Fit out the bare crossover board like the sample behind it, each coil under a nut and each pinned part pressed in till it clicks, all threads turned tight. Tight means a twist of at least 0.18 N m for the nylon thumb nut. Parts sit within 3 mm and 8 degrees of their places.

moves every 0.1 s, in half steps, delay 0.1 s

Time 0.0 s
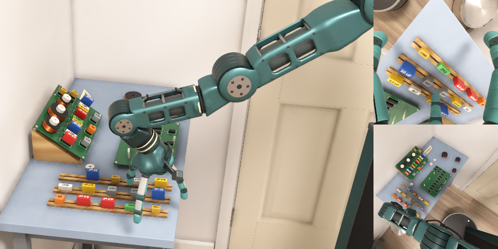C531 R494718521500600500402500480148t500416653i573542653m427542653e537635526

hold
R492498503498496502500t500506500i495497500m505497500
R481496510495490507500t500512500i490494500m510494500
R469492520492480514500t500511500i490494500m510494500
R459488530491472520500t500509500i491495500m509495500
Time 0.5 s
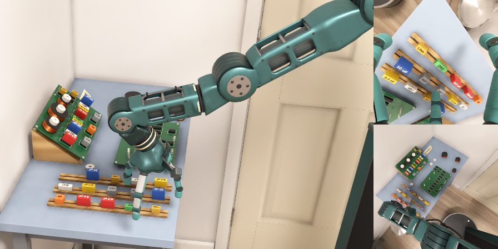C531 R491718523496600498403496475134t500425653i565538653m435538653e537635527

R451478542492462524500t500506500i491495500m509495500
R449468554495452527500t500505500i491495500m509495500
R456458567499448527500t500505500i491495500m509495500
R467452575505446526500t500507500i491495500m509495500
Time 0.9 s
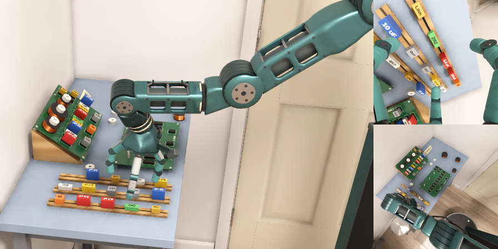C531 R481712533481597489418478447112t500433653i555532653m445532653e542642532

R484448580512448520500t500508500i491495500m509495500
R501446583517450515500t500508500i490494500m510494500
R513444581520456510500t500508500i490494500m510494500
R525446579524460508500t500508500i490494500m510494500
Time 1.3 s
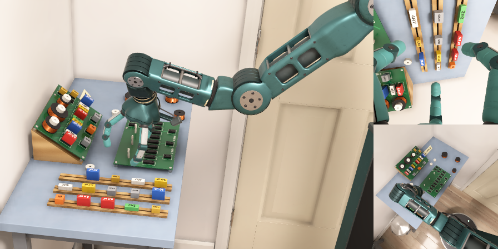C531 R478700550472595488447475419089t500442653i544525653m456525653e549650538

R534448575525466503500t500508500i490494500m510494500
R542450574526470499500t500509500i490494500m510494500
R548450570526474497500t500512500i495497500m505497500
R551452568526478495500t500512500i496498500m504498500
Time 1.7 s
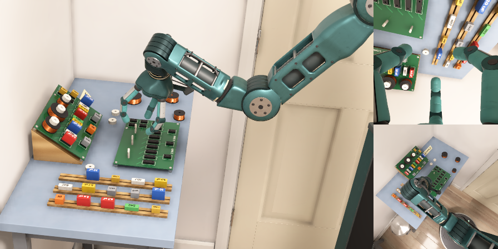C531 R486689567472596499469490405064t500453653i532518653m468518653e557656542

R557452565525482493500t500502499i497498499m503498499
R562454560524484489500t500506498i490494497m510494497
R560460552523488490500t500504500i499500500m501500500
R555466543521490490500t500506499i495497498m505497498
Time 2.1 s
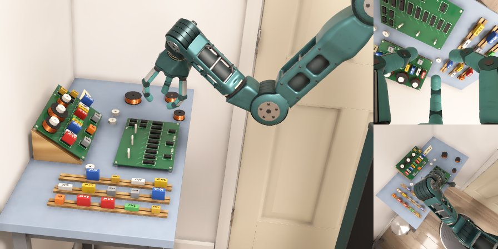C531 R499679581477596513482509402048t500462652i526515651m474515651e563660545

R542474531515494493500t500512497i488493495m512493495
R530482521511496494500t500501501i504502501m496502501
R519490513t500498501
R507496505504500497500t500495502
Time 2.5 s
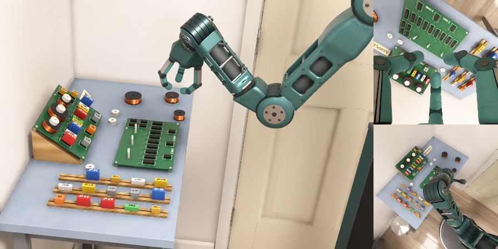C531 R508673587481596522488520403039t500469651i522513650m478513650e567662545

hold
hold
R500500500
R500504500
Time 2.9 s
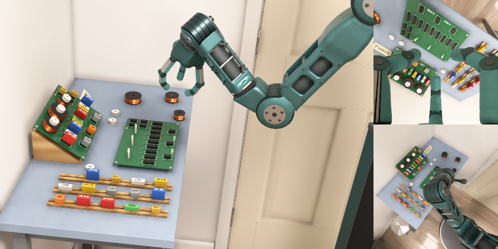C531 R508673588482596523488521403052t500466652i529517653m471517653e567662545

R500514500e500514500
R500528500e498530500
R500540500e500542500
R500548500e504544499
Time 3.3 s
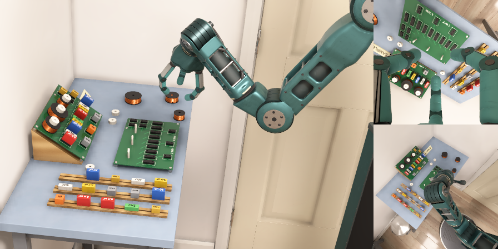C531 R508678588482596523488521403052t500466652i530517653m470517653e568666545

R500552500e506544499
R500546500e502542500
R500540500e500542500
R500538500e498542500
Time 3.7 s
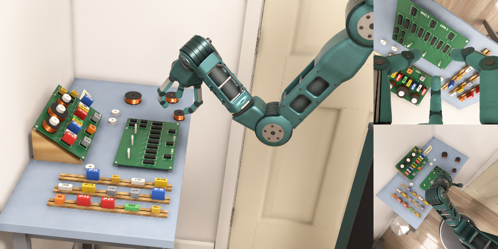C531 R508688588482596523488521403052t500466652i530517653m470517653e568675545

R500542500e500542500
R500542500e500542500
R500540500e500542500
R500540500e498540500
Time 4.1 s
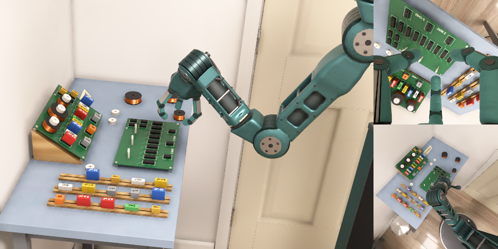C531 R508697588482596523488521403052t500466652i530517653m470517653e568684545

R500540500e500540500
R500538500e498540500
R500528500e492538501
R500514500e494522501
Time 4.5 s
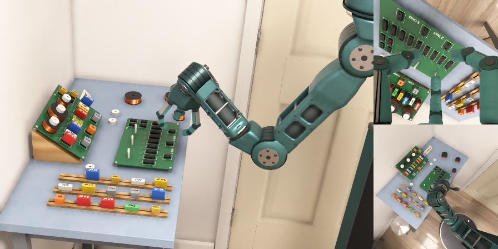C531 R508706588482596523488521403052t500466652i530517653m470517653e568693545

hold
hold
hold
hold
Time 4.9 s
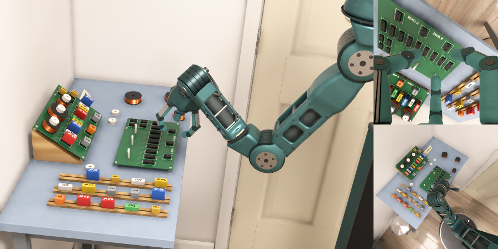C531 R508707588482596523487521403052t500466652i530517653m470517653e567696545

R510500490
R525500479500498500500
R539500466500496500500
R549500458500494500500
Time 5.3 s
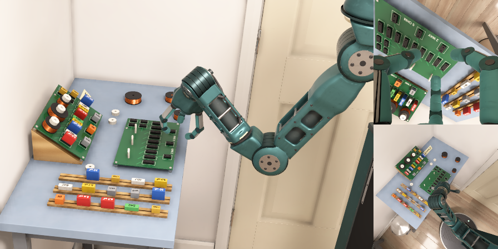C531 R512707585481596523488521403052t500466652i530517653m470517653e569697544

R556500453500494500500
R558500451500494500500
R548500461
R535502471498496498500
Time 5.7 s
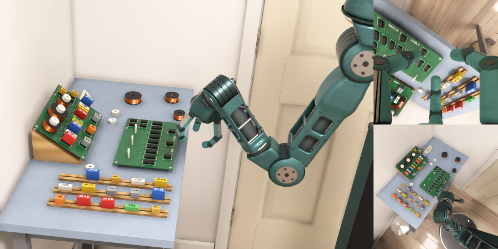C531 R524706574480595522492521403052t500466652i530517653m470517653e579701540

R519502484
hold
hold
hold
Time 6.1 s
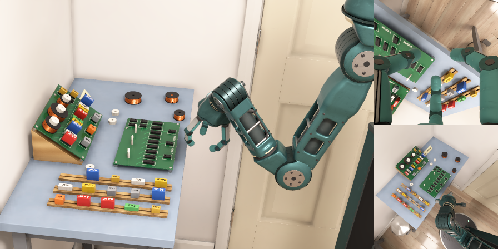C531 R527707572480596521494520402052t500466652i530517653m470517653e583703538

B500500497
B500500486
B500500471
B500500456
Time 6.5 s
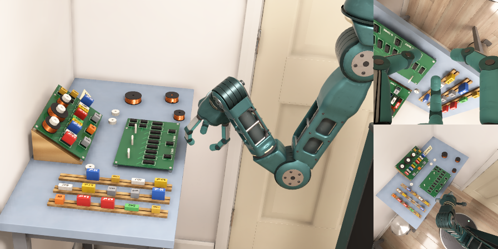C531 R528707574481596521491520402052t500466652i530517653m470517653e583703539

B500500444
R501500504 B500500435
R500500502500502500500 B500500430
B500500427
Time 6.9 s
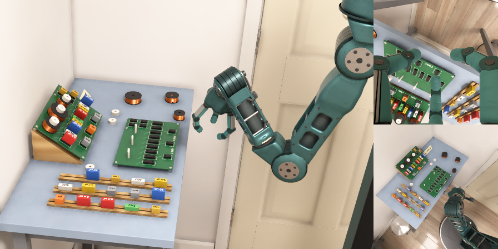C531 R535707591485596524475520405052t500466652i530517653m470517653e583703546

R500500500 B500500428
B500500432
B500500440
B500500451
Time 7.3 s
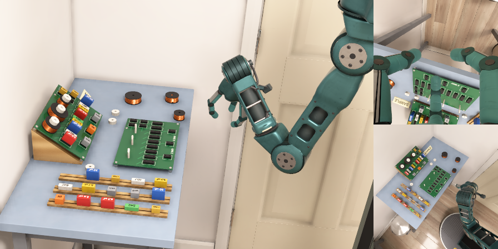C531 R548707609490596527455520413052t500466652i530517653m470517653e585703555

B500500464
R500500498 B500500478
B500500491
R497500496 B503500493
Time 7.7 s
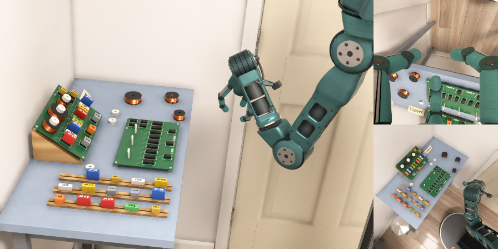C531 R555707617493596528447520418052t500466652i530517653m470517653e587703560

B507500485
R498500500500498500500 B511500473
B514500462
R501502504500500500500 B518499452
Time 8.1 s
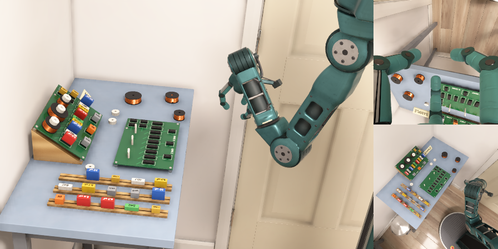C531 R556706621494596528443520421052t500466652i530517653m470517653e586703563

B521499444
B524499439
B526498433
B528498426
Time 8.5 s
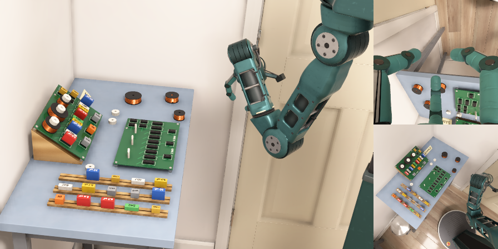C531 R563707636499596529430520432052t500466652i530517653m470517653e582703572

R500500502 B530498423
B531498422
B531497419
B530497420
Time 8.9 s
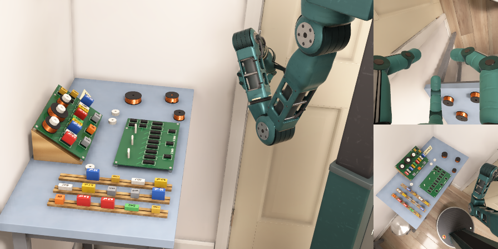C531 R575707654506596528416520450052t500466652i530517653m470517653e579703587

B530498424
B529498429
B527498430
B524498435
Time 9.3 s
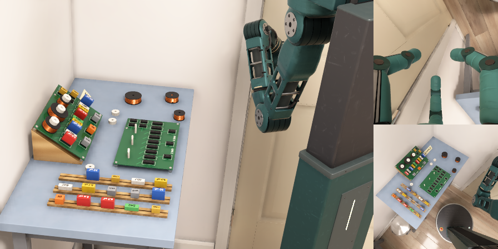C531 R591707668512596526407520471052t500466652i530517653m470517653e579703602

B522498444
B519499453
B515499461
R498500498 B512499470
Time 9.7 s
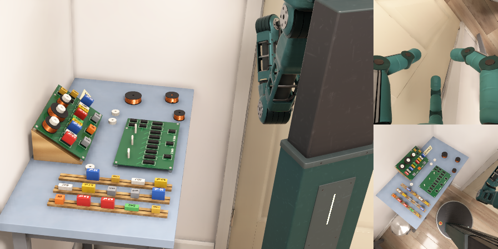C531 R604707676516596524403520486052t500466652i530517653m470517653e582703613

B508499480
B504499490
hold
R500498498
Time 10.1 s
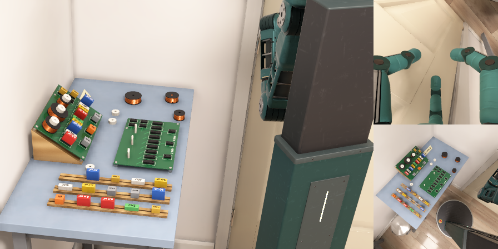C531 R608707678518596523402520491052t500466652i530517653m470517653e583703618

hold
hold
hold
R489504504498494502500t500501500i498499500m502499500 B500500500
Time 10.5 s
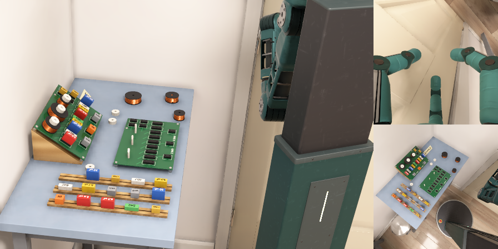C531 R608707678518596523402520491052t500466652i530517653m470517653e583703618

R473506507496486503500t500505499i494496498m506496498
R455508510495476505500t500501500i499499500m501499500
R439510513491466508500
R423512512489458508500
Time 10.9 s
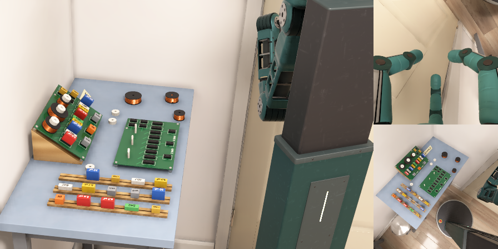C531 R601708680512597522404517478045t500468652i526515652m474515652e582703618

R408514511489452508500
R402514508490448510500
R399512503488446510500
R398508499488446510500
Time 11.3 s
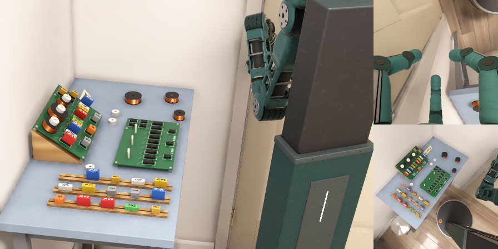C531 R581711682499599515418508444048t500467652i528516652m472516653e579702618

R399508494489446508500
R399506490489446508500
R398504486489446508500
R397500482489446508500
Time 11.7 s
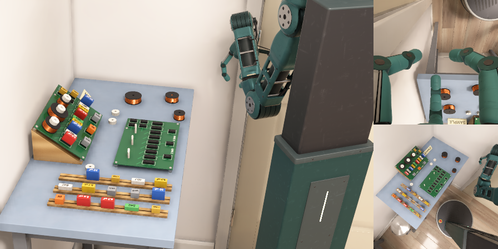C531 R558713680490599504447498415048t500467652i528516652m472516653e574701619

R396498479489446508500
R398496474489446508500
R399494470491446508500
R402492463491446508500
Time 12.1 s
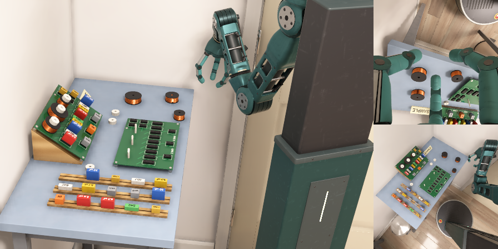C531 R535712675486599491485489402048t500467652i528516652m472516653e567699622

R404492455491446508500
R407492448490446510500
R412490441492446510500
R419488434492446510500
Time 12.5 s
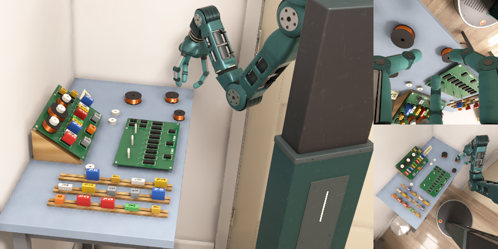C531 R515711665487597478526482405048t500467652i528516652m472516653e559697623

R424488429492446510500
R429490424491446508500
R432488421492446510500
R446488429492454510500
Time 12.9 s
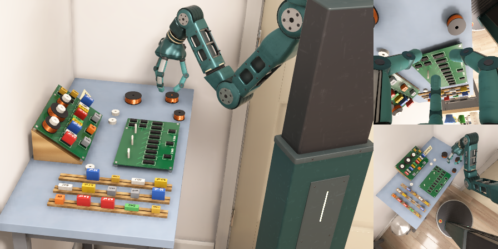C531 R498708648493595469563480425048t500467652i528516652m472516653e552694622

R458490439493462507500
R471492454495472505500
R480494467497480505500
R490496481
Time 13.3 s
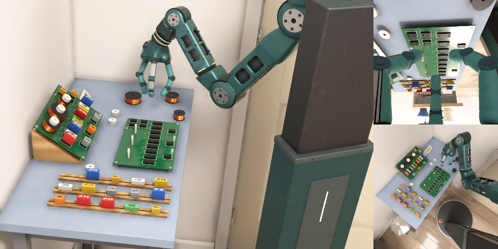C531 R490706636497593463581481445048t500467652i528516652m472516653e547693619

R497498494498498502500
hold
hold
R497504484t500503500i498499500m503499500
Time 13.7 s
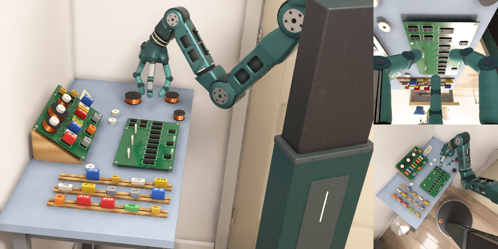C531 R489706635497593463583481447048t500467652i528516652m472516653e546692619

R491506465t500505500i496497500m504497500
R487510439
R483514420t500505500i496497500m504497500
R479516406t500503499i496498499m504498499
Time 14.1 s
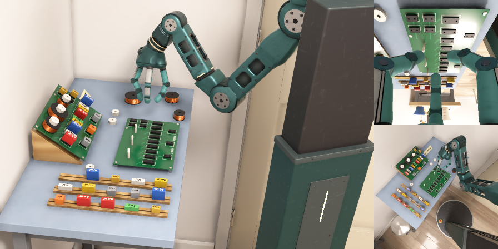C531 R487707625497593463583481447040t500472652i524514653m476514653e546694615

R477516398t500510497i488493495m512493495
R476516395t500502499i497498499m503498499
R476518395t500507498i491495497m509495497
R474518395t500496502i505503503m495503503
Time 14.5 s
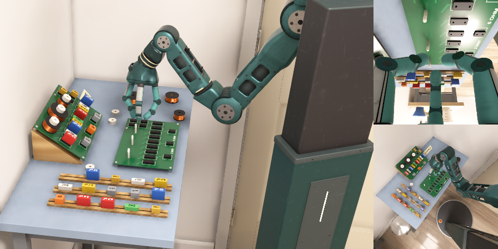C531 R481711603497593463583481447024t500478651i517510650m483510650e546696604

R476518395
R476518395
R476518395
R475516397
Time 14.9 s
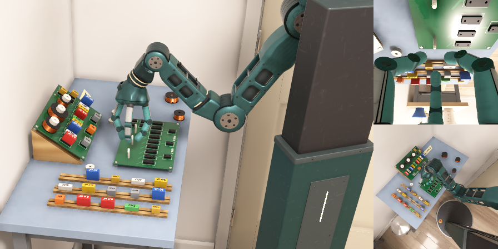C531 R476715580497593463583481447032t500475652i521512653m479512653e546697594

R475516399
R479516406
R483516422
R489518449
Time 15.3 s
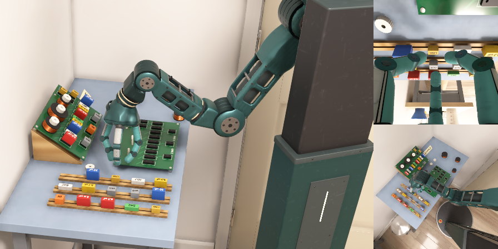C531 R470719559497593463583481447033t500475652i521512653m479512653e543695584

R493520475
R499514492
hold
hold
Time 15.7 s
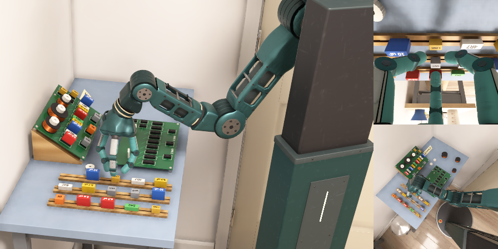C531 R469722554497593463583481447033t500475652i521512653m479512653e543694581

hold
R500514500
R500528500
R500532500
R500528500
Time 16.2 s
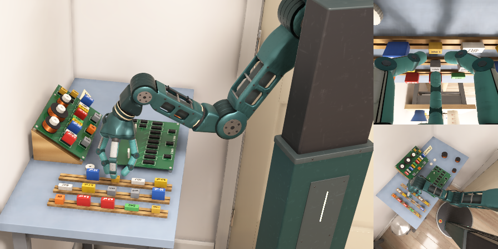C531 R469725554497593463583481447033t500475652i521512653m479512653e544695582

R500516500
R500506500
hold
Rt500503500i497498500m503498500
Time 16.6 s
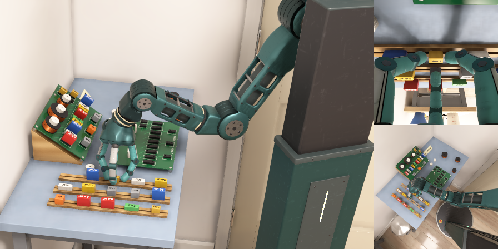C531 R469729554497593463583481447033t500475652i521512653m479512653e545696582

Rt500508500i495497500m505497500
R500500502
Ri495497500m505497500
Rt500501499i498499499m501499499
Rt500504498i493496497m505497498
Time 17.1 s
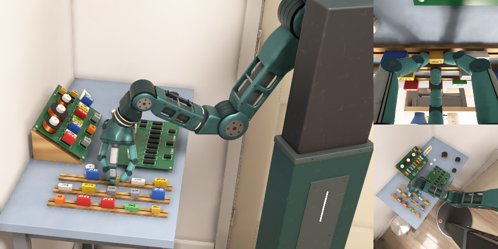C531 R469729554497593463583481447023t500481653i519511653m484509653e545696582

Rt500508496i489494494m508496495
hold
Rt500509496
Rt500508497
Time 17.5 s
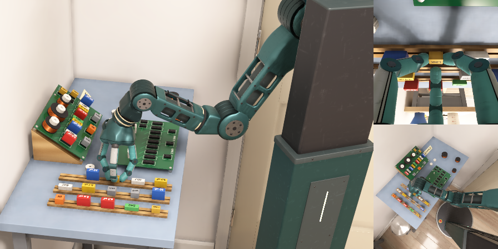C531 R469729554497593463583481447017t500481652i517510652m491505649e545696582

hold
R500498500
R500494500
R500490500
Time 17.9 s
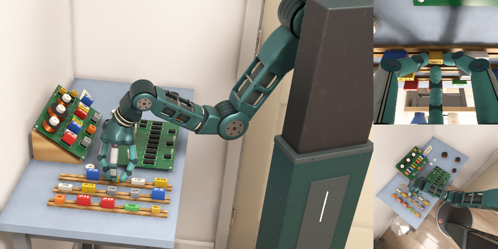C531 R469729554497593463583481447016t500481652i517510652m492505648e545696582

R500488502
R500488502
R500490500
hold
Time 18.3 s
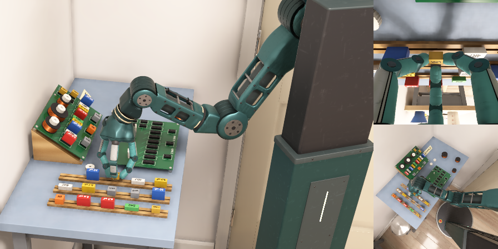C531 R469726555497593463583481447016t500481652i517510652m492505648e544696582

hold
hold
R500482500
R501464504
R502452522
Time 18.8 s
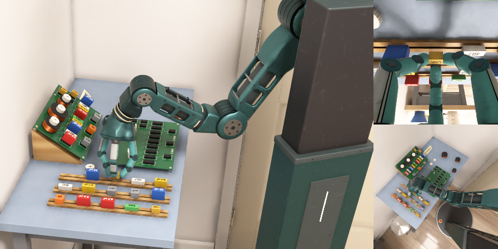C531 R469725554497593463583481447016t500481652i517510652m492505648e544695582

R502452546
R506468576
R508490600
R509500612500500498500
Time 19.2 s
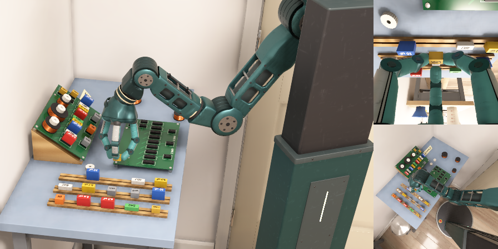C531 R470716564497593463583482447016t500481652i517510652m492505648e541694585

R506500611
R506500611i491494496m500500501
R508502610
R508502610
